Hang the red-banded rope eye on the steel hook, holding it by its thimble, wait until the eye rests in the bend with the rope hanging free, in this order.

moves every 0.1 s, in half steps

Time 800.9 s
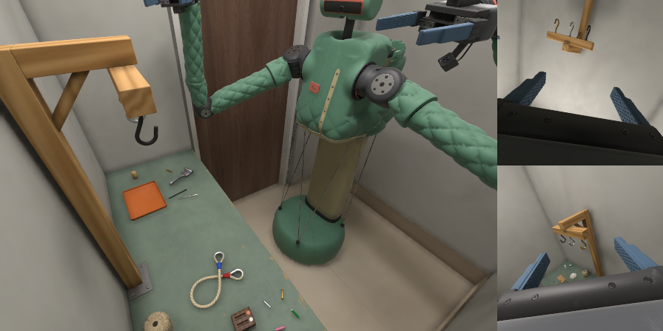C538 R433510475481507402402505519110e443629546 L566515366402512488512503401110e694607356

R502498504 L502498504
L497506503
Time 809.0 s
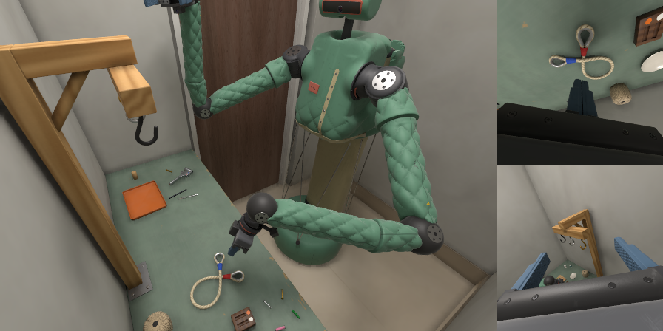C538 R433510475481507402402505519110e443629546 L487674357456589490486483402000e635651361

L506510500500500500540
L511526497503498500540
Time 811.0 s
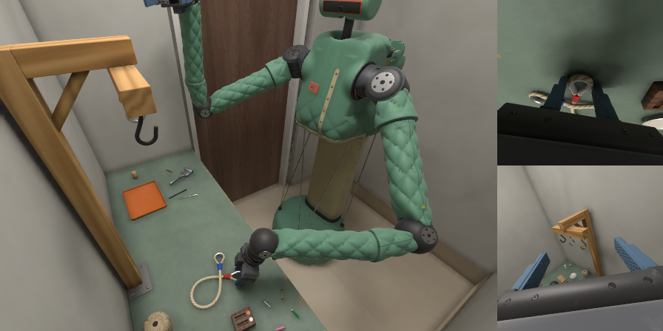C538 R433510475481507402402505519110e443629546 L491704353461592499503500400043e639660368

L500498503500500500490
hold
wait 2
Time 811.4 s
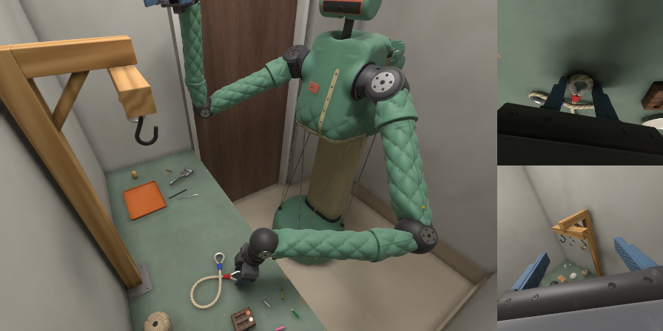C538 R433510475481507402402505519110e443629546 L491704353461592499503500400043e639660368

L501498501
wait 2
L501486501
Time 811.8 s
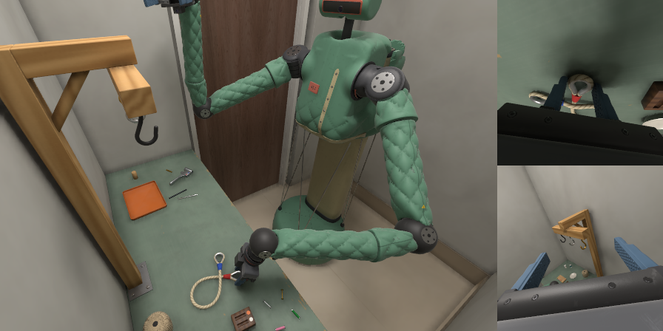C538 R433510475481507402402505519110e443629546 L491704353461592499503500400043e639660368

L500470503
L497450503
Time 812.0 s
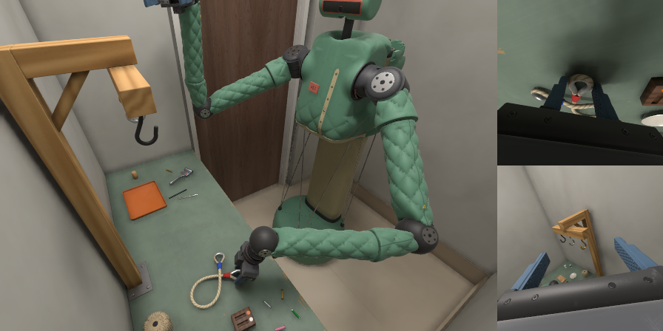C538 R433510475481507402402505519110e442629546 L491700353461592499503500400043e639659367

L496438504497502500500
L493422507493508502500
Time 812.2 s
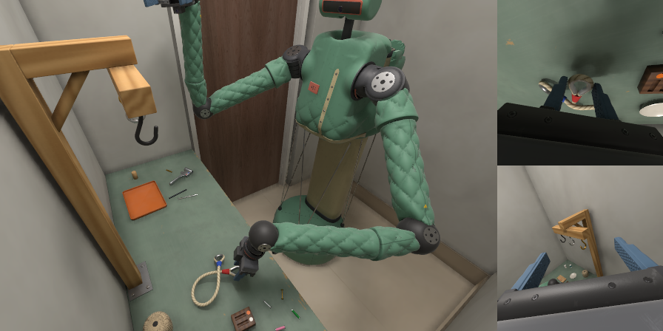C538 R433510475481507402402505519110e442629546 L491694353461592498502499400043e638657366

L490412510489516503500e475480485
L484398515480532503500
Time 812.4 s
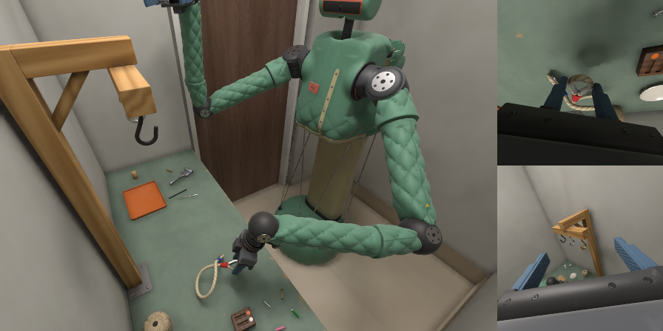C538 R433510475481507402402505519110e442629546 L490687354460592497498496400043e637654364

L478390518470548502500
L471384522463558504500
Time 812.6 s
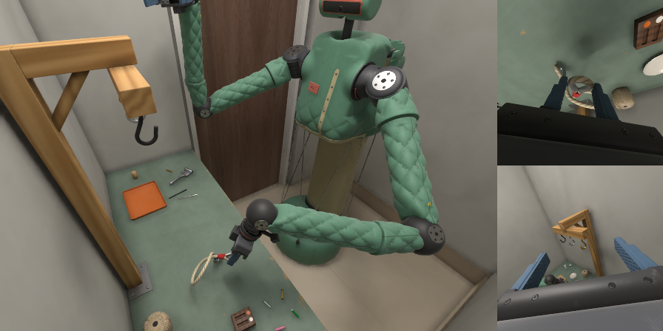C538 R433510475481507402402505519110e442629546 L487673356458590494476482404043e635650361

L467384527462562503500
L466386528460562501500
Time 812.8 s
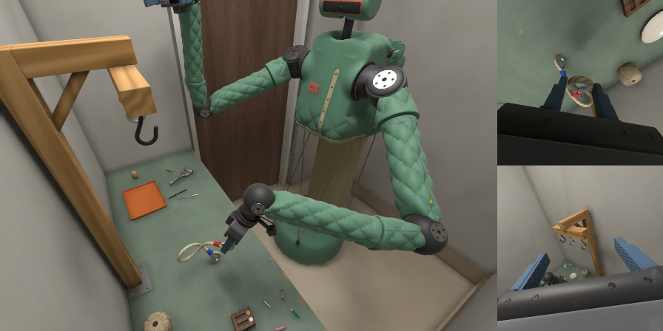C538 R433510475481507402402505519110e442629546 L483662359455589491456469416043e632644357

L463386528459560500500
L460390531458560499500
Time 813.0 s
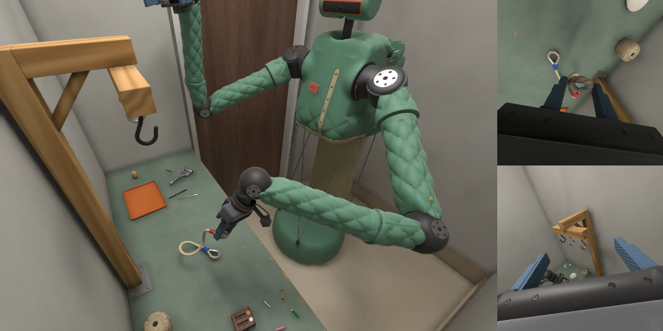C538 R433510475481507402402505519110e442629546 L479650361453587487439458432043e627638354

L459390532458560499500
L457392534457558496500
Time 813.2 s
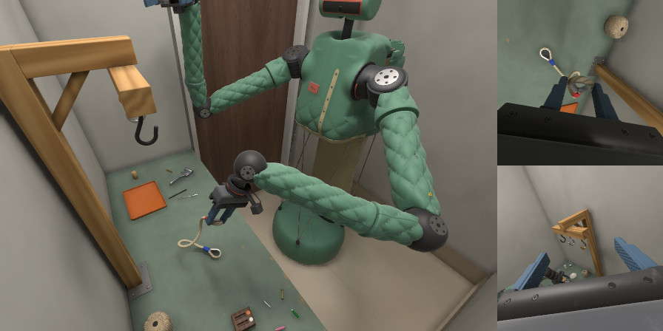C538 R433510475481507402402505519110e442629546 L475639364451586484426450455043e622631352

L457394534457556496500
L457392534456556494500e428444492
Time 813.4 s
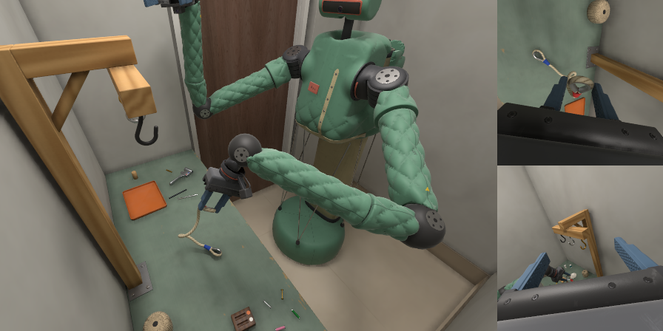C538 R433510475481507402402505519110e442629546 L470629368449584481419446479043e616625350

L459388532454558493500
L460390531454556490500
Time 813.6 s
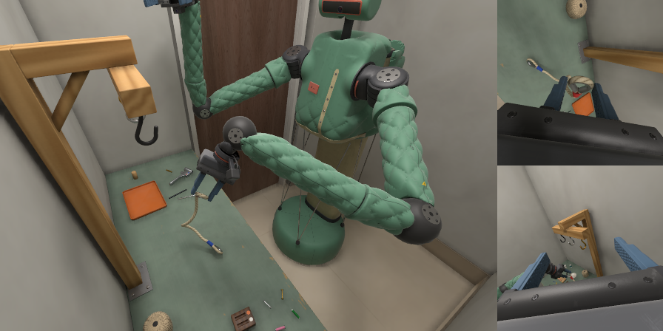C538 R433510475481507402402505519110e442629546 L465617371447582478415447506043e609618349

L461386527453556492500
L465388525454552490500
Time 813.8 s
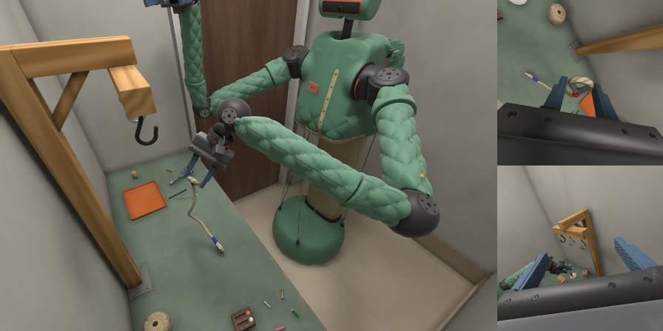C538 R432510475481507402402505519110e442629546 L461606373445580475417453531043e603610348

L467386524453552489500
L470386521451552487500
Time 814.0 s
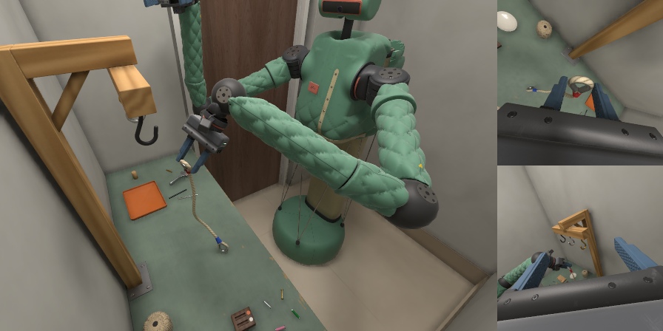C538 R432510475481507402402505519110e442629546 L458594375444578471423465554043e598601348

L472384515451552487500
L475384512454548487500e454428509
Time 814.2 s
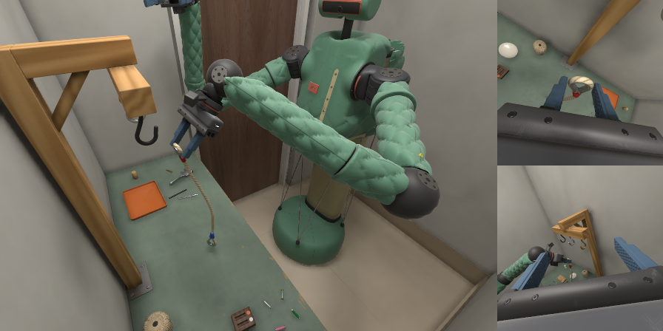C538 R432510475481507402402505519110e442629546 L454583377442575469434479572043e594591348

L480384509457542487500
L483398506469528493500
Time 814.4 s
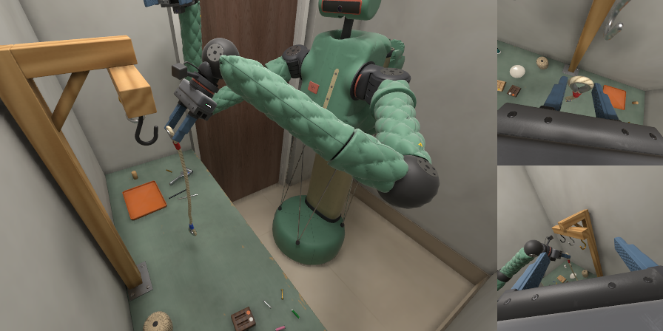C538 R432510475481507402402505519110e442629547 L452571378441573466444493582043e591583348

L487406505477516498500
L492420500487508499500
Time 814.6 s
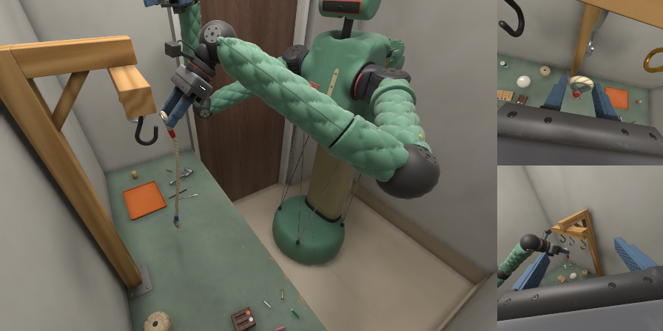C538 R432510475481507402402505519110e443629547 L451562378440571464448499585043e588577349

L496434499494502500500
L499452499
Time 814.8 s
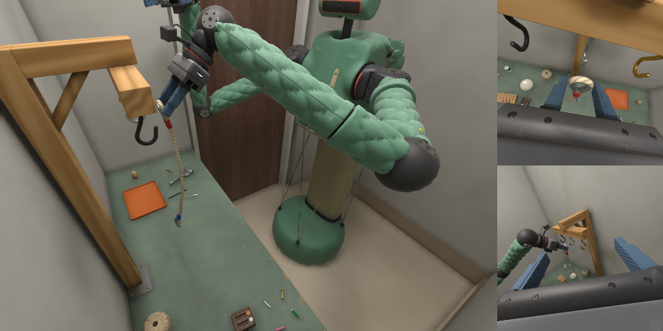C538 R432510475481507402402505519110e442629547 L450556378440571463448500585043e586573350

L500464500
L503480500
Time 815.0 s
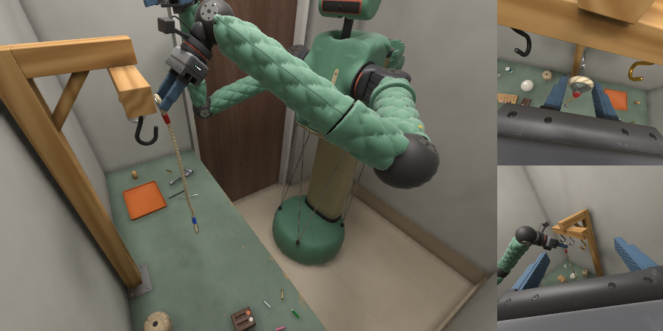C538 R432510475481507402402505519110e442629547 L450554378440571463448500585043e586571350

L503490500
hold
